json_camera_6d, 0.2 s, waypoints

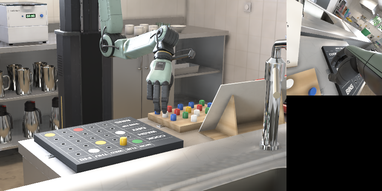R 70 39 1677, -1 97 23, -27 22 -94, 31, tips 19 31 148, 31 81 150, 8 81 150, -13 48 80. Camera 511, 1 -97 -24
{"arm": {"position": [0.070, 0.039, 1.677], "rotation": [0.963, 0.072, -0.260, -0.269, 0.221, -0.937], "gripper": 0.031, "thumb": [0.019, 0.031, 0.148], "index": [0.031, 0.081, 0.150], "middle": [0.008, 0.081, 0.150], "ring": [-0.013, 0.048, 0.080]}}

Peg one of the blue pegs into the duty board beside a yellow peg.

{"arm": {"position": [0.096, 0.035, 1.719], "rotation": [0.963, 0.073, -0.258, -0.268, 0.232, -0.935], "gripper": 0.031, "thumb": [0.019, 0.032, 0.148], "index": [0.031, 0.080, 0.150], "middle": [0.008, 0.080, 0.150], "ring": [-0.013, 0.048, 0.080]}}
